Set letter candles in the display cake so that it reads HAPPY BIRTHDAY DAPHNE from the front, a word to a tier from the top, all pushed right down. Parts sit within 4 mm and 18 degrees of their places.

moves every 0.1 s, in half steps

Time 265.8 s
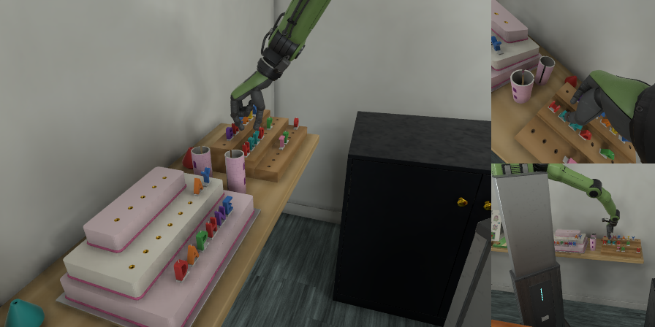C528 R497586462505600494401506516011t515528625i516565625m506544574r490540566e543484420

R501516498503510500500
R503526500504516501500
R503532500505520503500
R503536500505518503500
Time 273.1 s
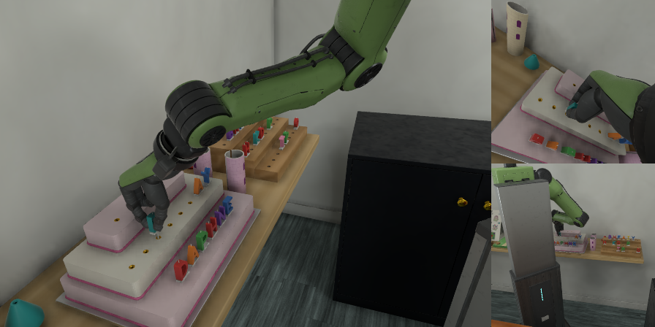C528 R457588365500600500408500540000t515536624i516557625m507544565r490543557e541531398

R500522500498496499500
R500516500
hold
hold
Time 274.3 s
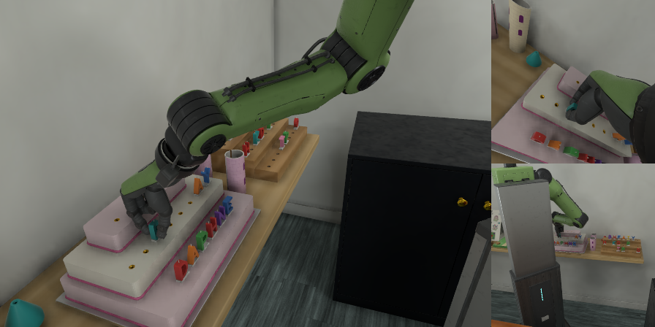C528 R457591365501600499408501539006t515531624i516561625m507544565r490542557e542532397

Rt500498500i499503500m500500504r500499505
R500494500m500500504r500499505
R500482500t500499500i500501500r500499504e500482500
R500470500m499500502e501466498
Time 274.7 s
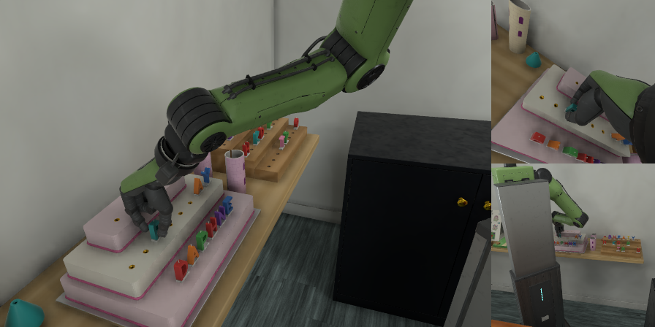C528 R457590365501600500408501539010t515530624i515565625m507544570r490541564e542531397

R500464500m499500502e501462498
R500472500m500500502r500500501e500472500
Rm500500502
Rm500500502
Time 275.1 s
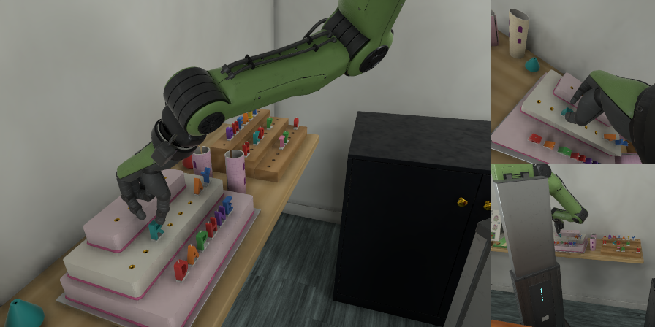C528 R457584365501600500408501539010t515529624i515565625m506544572r490541566e542525397

hold
hold
R502496501
R501484513503500502500
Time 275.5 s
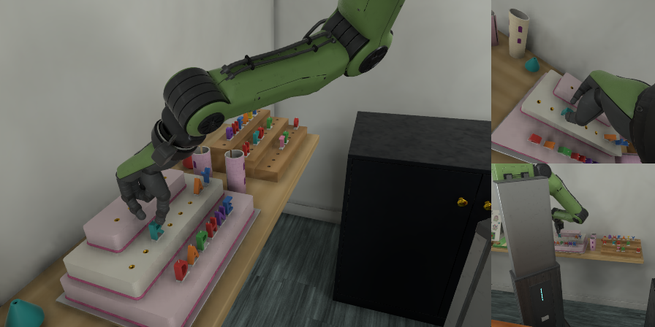C528 R457584365501600499408501539010t515529624i515565625m506544574r490541566e542525397

R497472532507498505500
R493476566514492508500
R488486597517484507500
R487496616518478505500
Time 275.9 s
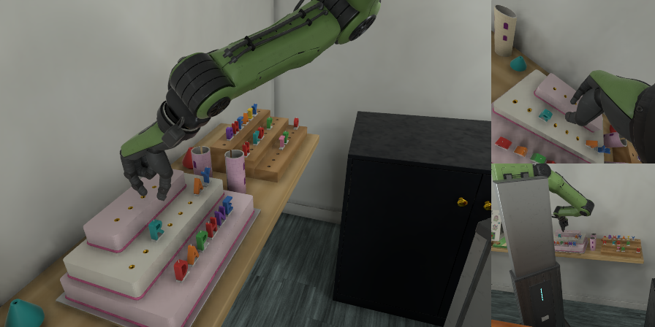C528 R456579379495600509406493533010t515529624i515565625m506544574r490541566e538511411

R486504622517476500500
R486510625515474496500
R490512622511476491500
R496512624506480487500
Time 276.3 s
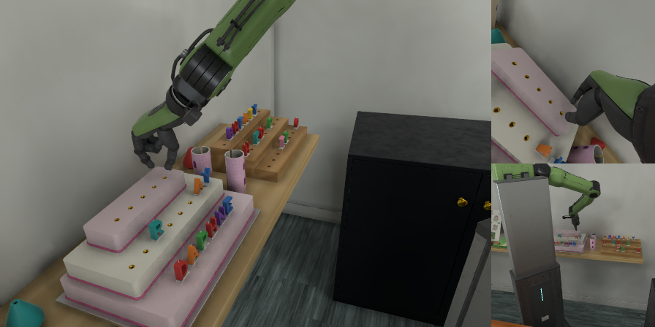C528 R453581407496598518401493513010t515529624i515565625m506544574r490541566e527486422

R505512626502482487500
R514512620496486485500
R526506613492492487500
R534502605488498489500
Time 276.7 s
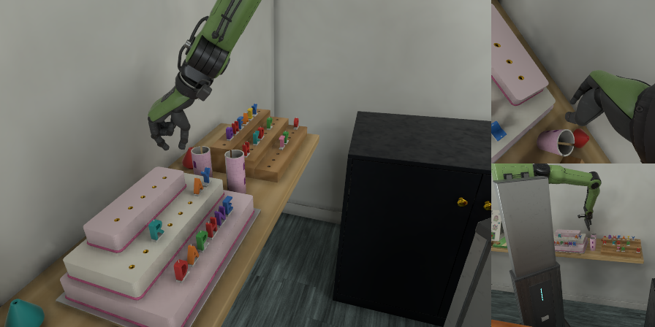C528 R455584433504599516400504503010t515529624i515565625m506544574r490541566e520475424

R544500594486504492500
R556500591483508496500
R567498589483510500500
R578498584483514503500
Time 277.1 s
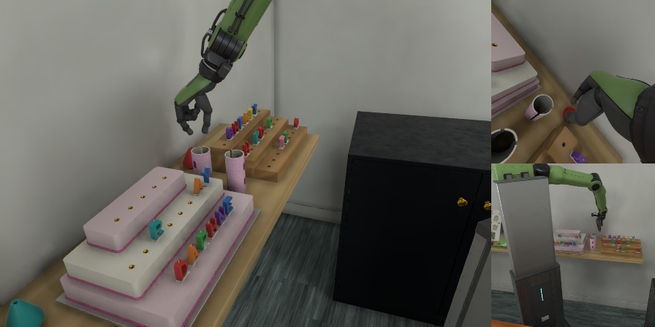C528 R467583453508600504401508507010t515529624i515565625m506544574r490541566e526479424

R581500576485516504500
R571500559490514503500
R550500540495510504500
R526500518498506503500
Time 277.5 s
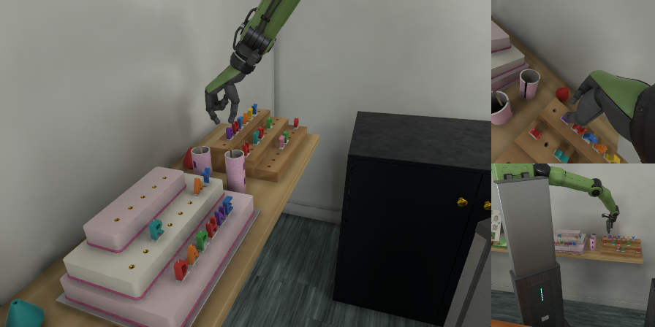C528 R482583467505600494401506516010t515529624i515565625m506544574r490541566e533486424

hold
R500500500
hold
hold
hold
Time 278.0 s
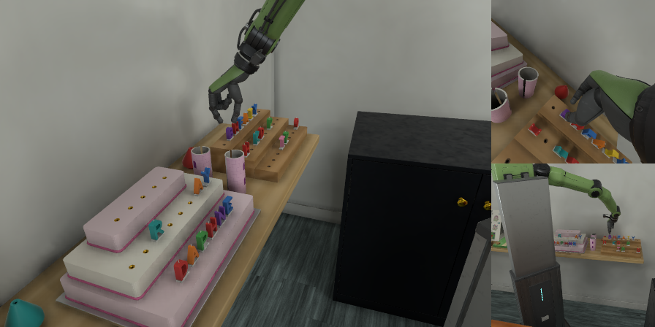C528 R483584467504600494402505517010t515529624i515565625m506544574r490541566e534486423

R501508498503506500500
R501518498504514501500
R501528498506520502500
R500532497508522503500
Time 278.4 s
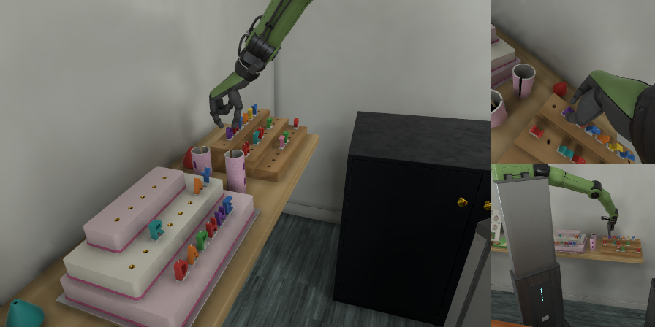C528 R483588467503600497404504528010t515529624i515565625m506544574r490541566e535488423

R501534498507520505500
R501528498505516506500
R501518498
hold
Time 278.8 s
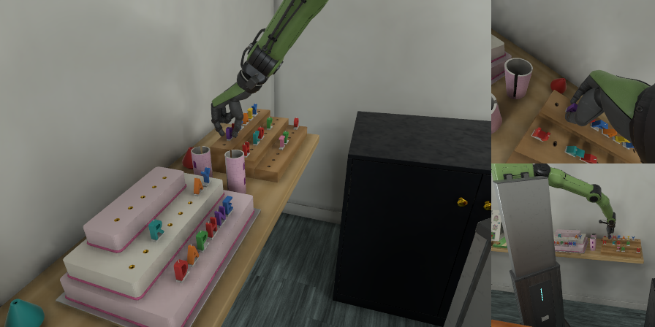C528 R483593467500600500407500537010t515529624i515565625m506544574r490541566e537493421

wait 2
Rt500504500i500496500
hold
Rt500504500i500495500
Rt500504500i500495500
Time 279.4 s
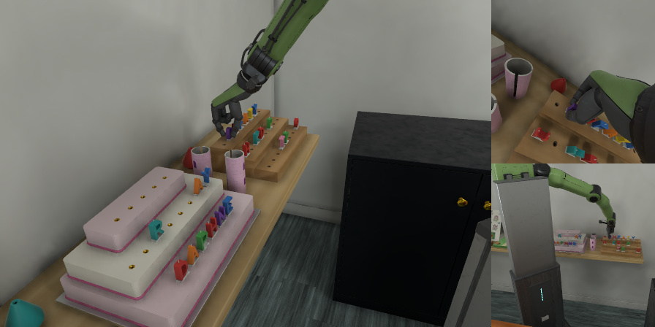C528 R483593467500600500407500537005t515533624i515561625m506544574r490541566e537493421

Ri500495500
Rt500504500i500495500
Rt501500500i500498500
Rt501504499i501495498m500500499r500500499
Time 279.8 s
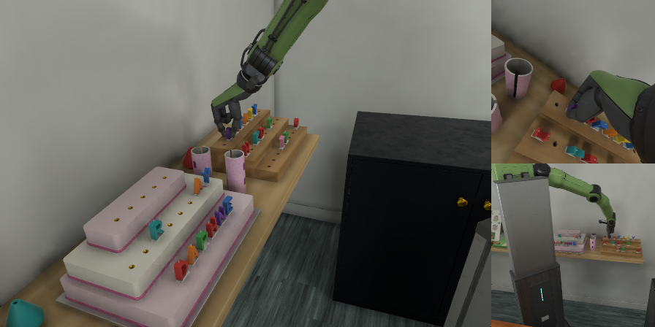C528 R483593467500600500407500537001t515535625i516557626m506544574r490541566e537493421

Rt501507498i501493497m500500497r500500497
hold
R500492500498498499500t500508497i501493498m500500497r500500497
R499480502498494496500m500500497r500500497
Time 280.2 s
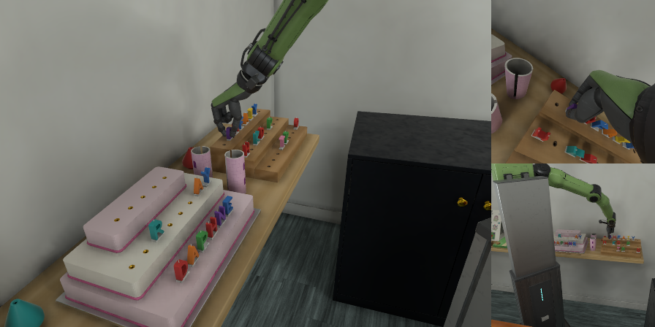C528 R483593467501600499407501536000t515536624i516556625m506544571r490541563e537492421

R498464503493486495500m500500497
R498450503489476495500m500500497r500500497
R486444495491466496500
R464446478494458498500t501507499m500500497r500501498
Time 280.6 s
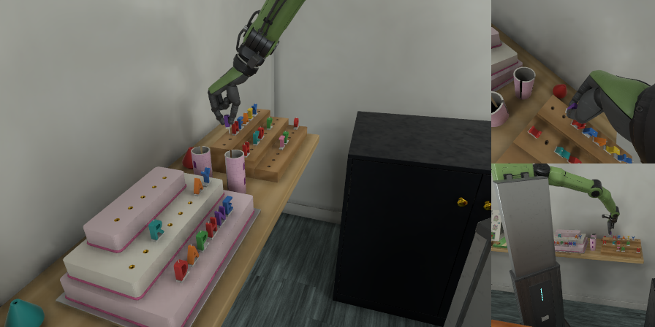C528 R481583467505600494402506519000t514536624i516556626m506544567r490541559e533485424

R437464458501462498500
R414490438511476498500
R411506425516490499500t502508498m500500499r499501499
R422510423519496501500
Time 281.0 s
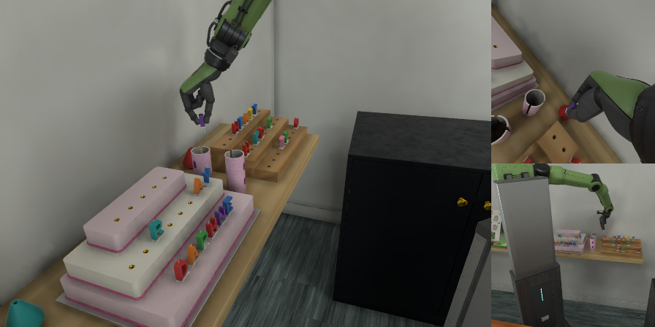C528 R465580455507600501400507500000t514536624i516556626m506545565r490542558e524478424

R438508425520498502500
R454506426519500501500
R471506426516502501500
R483506422516504501500
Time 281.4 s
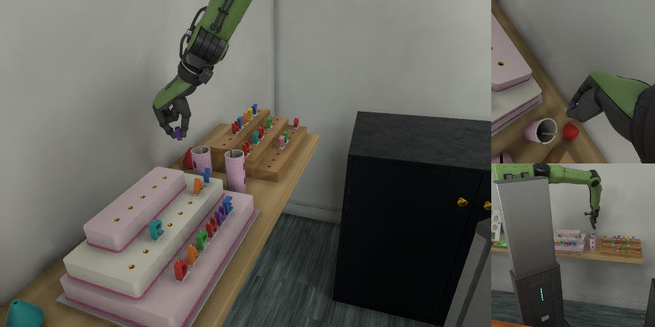C528 R455581439506599515400506501000t515536625i516556626m506545565r489542557e517473423

R498502423514506500500
R512498423514506500500
R522494420512508501500
R534490414509512501500
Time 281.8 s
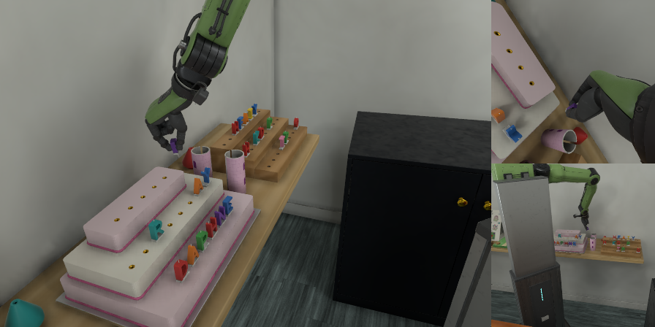C528 R457581422506597525400505506000t515536625i516556626m506545565r489542557e514470423

R540482408502516504500
R541472399495522507500e490492498
R537462394485532511500e482490495
R530458399470544518500e483492496
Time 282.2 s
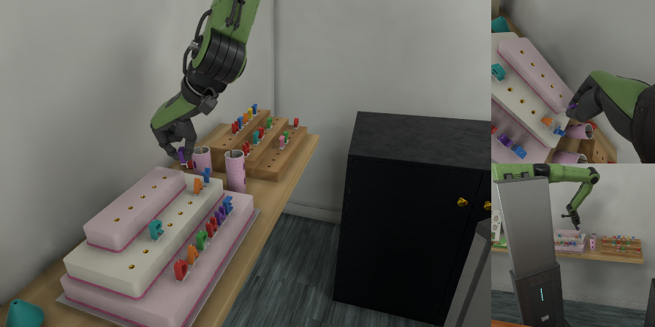C528 R465575400505598520403500524000t515536625i516556626m506545565r489542557e513469422

R524462417466546520500e494498498
R523472443472540515500e500502500
R519482467480526511500e502502501
R508494489490512503500
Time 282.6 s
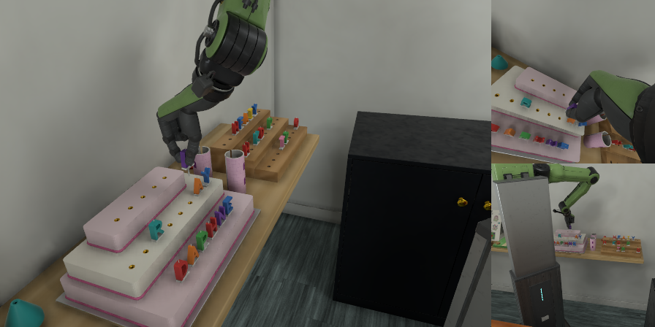C528 R470569386496600500414497551000t515536625i516556626m506545565r489542557e513469422

R501500498497502500500
hold
hold
B500500504
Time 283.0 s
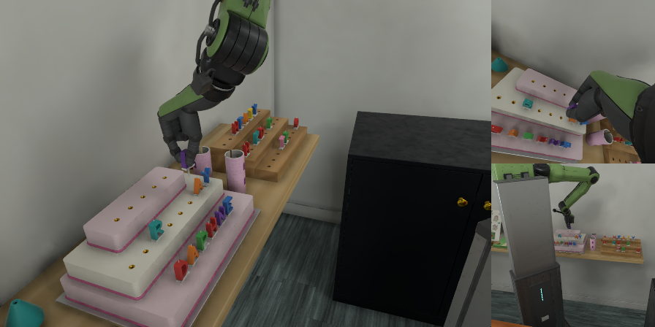C528 R470569386496600498415497552000t515536625i516556626m506545565r489542557e512469422

B500500517
B500500535
B500500550
R498500496 B500500560
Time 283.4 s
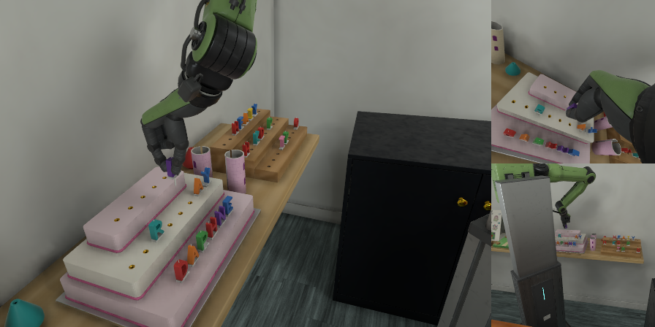C528 R465569378496600498411497546000t515536625i516556626m506545565r489542557e502469416

B500500564
R501498498 B500500563
B500500556
B500500544
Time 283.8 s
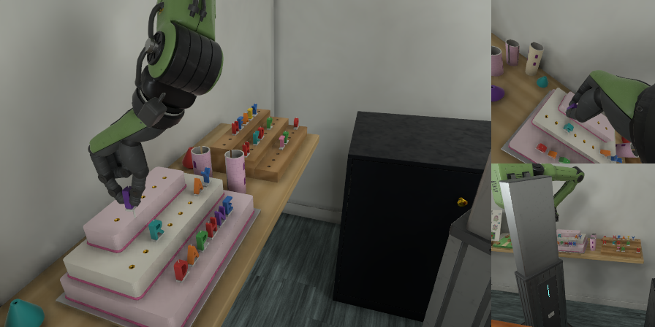C528 R453569354497600497403497526000t515536625i516556626m506545565r489542557e484469401

B500500528
B500500511
R502500504
hold
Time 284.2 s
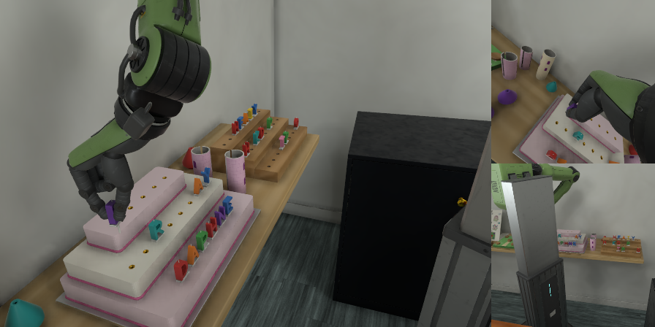C528 R451569347497600497402497521000t515536625i516556626m506545565r489542557e479469396

R500500500
hold
hold
hold
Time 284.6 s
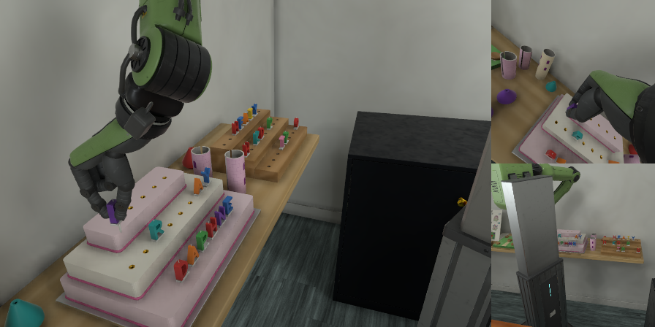C528 R451569348497600497402497521000t515536625i516556626m506545565r489542557e479469396

hold
R500506500e500506500
R500518500e500518500
R501528498e498528499
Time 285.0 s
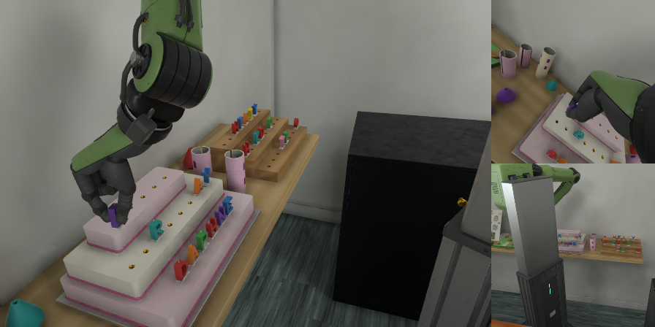C528 R451571348497600497402497521000t515536625i516556626m506545565r489542557e480471396

R501528498e498528499
R500518500e498518499
R500506500e500506500
hold
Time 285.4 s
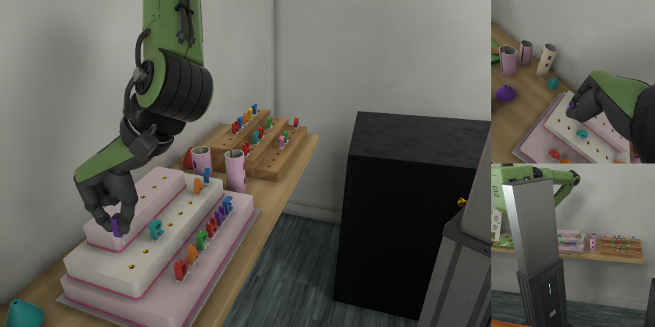C528 R451575348497600497402497521000t515536625i516556626m506545565r489542557e479475396

hold
hold
hold
R498500503502504504500
R498500503504508505500
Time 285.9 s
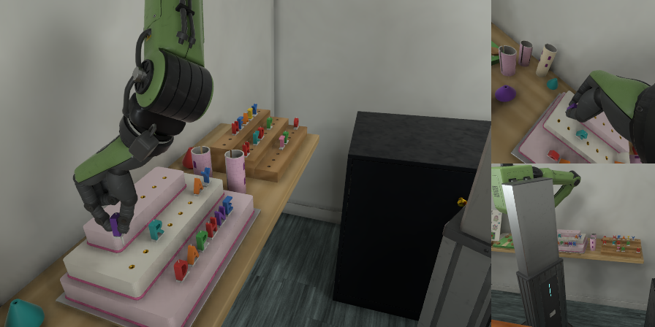C528 R451575348496600498403496522000t515536625i516556626m506545565r489542557e483478398

R503504500502508504500
R503512495502510501500
R500526493503516500500
R499536494502518497500
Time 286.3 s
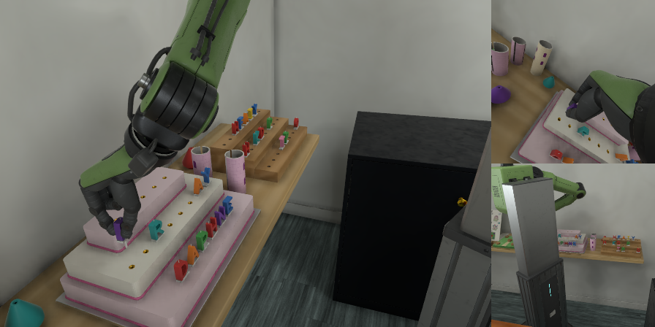C528 R451577348494600500404494529000t515536625i516556626m506545565r489542557e501498403

R498536496501512496500
R497532500501506496500
R496526502500504497500
R497522500497502498500
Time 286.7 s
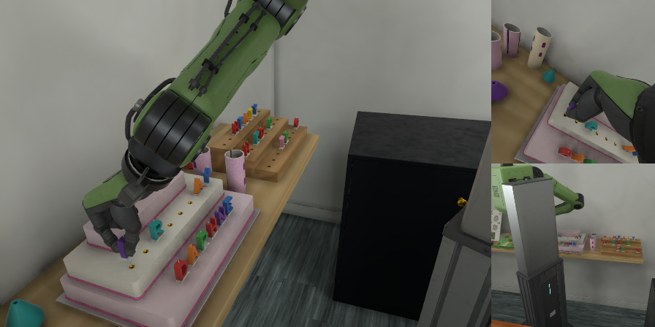C528 R451585348498600501407497537000t515536625i516556626m506545565r489542557e509510399

R499520502498502499500
R497518500500502497500
R498520499
R500518500498500499500
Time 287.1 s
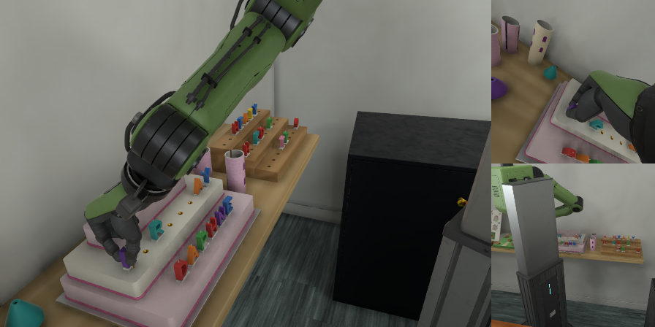C528 R451590348500600500408500538000t515536625i516556626m506545565r489542557e512515397

R500510500498500499500
R500504500i501494498
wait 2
Rt501504499i501497499
R499500502t501500500i500499500
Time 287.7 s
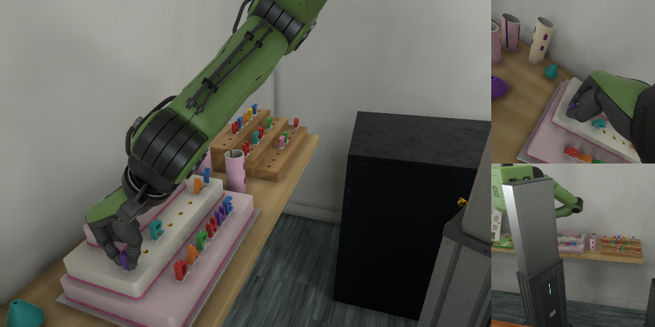C528 R451591348500600500408500538000t515536624i516556625m506545565r489542557e513515396

Rt500498500i500501500
R499498502t500497500i499503500
Rt500497500i499504500
R501494498t500494500i499507500m500500502r500499502
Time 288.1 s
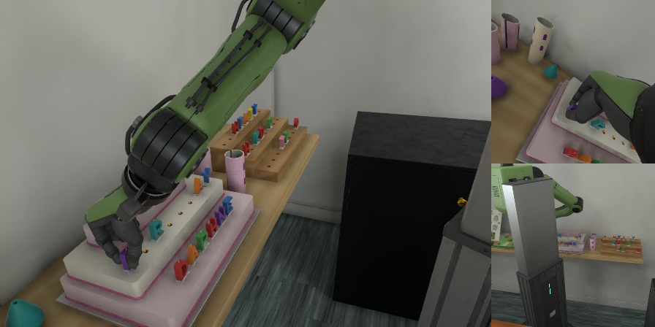C528 R451591348500600500408500538004t515532625i516559626m506545565r489542557e512515397

R501480498500500503500t500496500m500501504r500499505
R501464498501498506500m500499507r500499505
R502448501503494507500r501499505
R502442501501490508500m500499504r501499504
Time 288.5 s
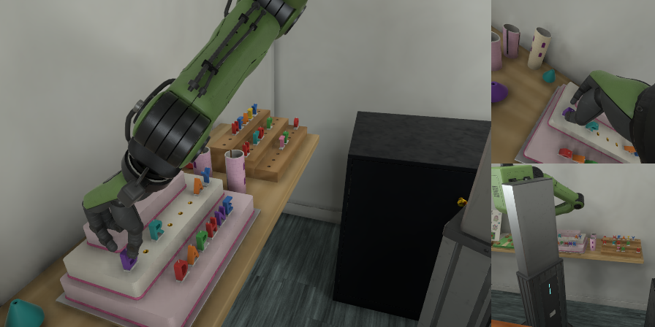C528 R451583348496600501407496536011t515529625i515565626m506544571r490541563e508507400

R502454501500488507500m500500502
R501474498499490502500m500500502
R502490497500494500500
R503498500500498500500
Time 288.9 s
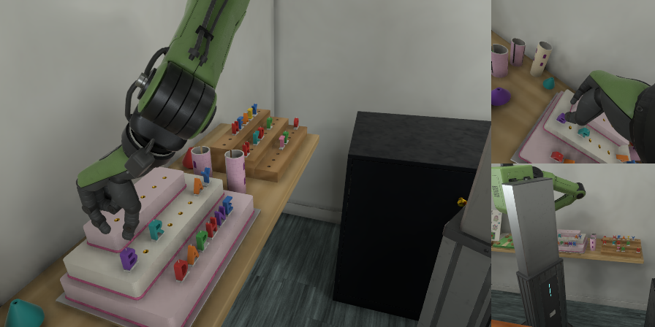C528 R451577348493600500405494529011t515529625i515565626m507543574r490540566e498494403

hold
hold
B500500499
B500500490
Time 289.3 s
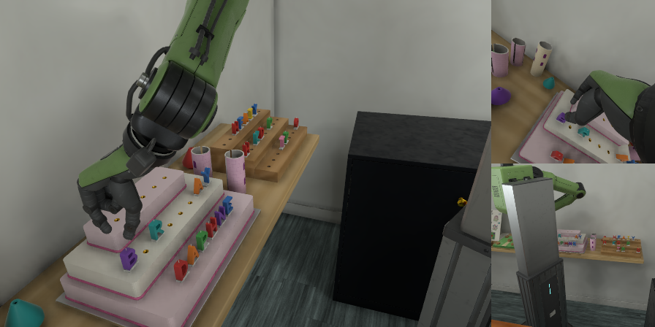C528 R451577348494600500405494529011t515528625i515565626m507543574r490540566e498494403

B500500474
B500500456
R502500504 B500500443
B500500437
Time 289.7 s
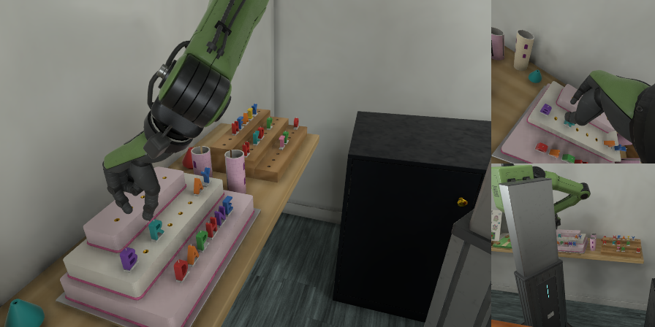C528 R456577362494600501409494541011t515528625i515565626m507543574r490540566e509494411

B500500438
B500500446
B500500458
B500500474
